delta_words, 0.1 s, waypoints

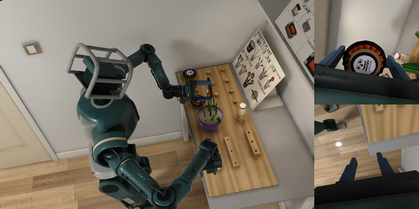R 87 1388 743, 0 100 0, 99 0 14, 50. L 131 1276 1141, 100 -1 -8, 0 100 -2, 104. Base. Camera 1609, -8 76 64, 99 10 0

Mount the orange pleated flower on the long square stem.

R left 1 up 1 L down 10 tipleft 1 close 4 B500500500
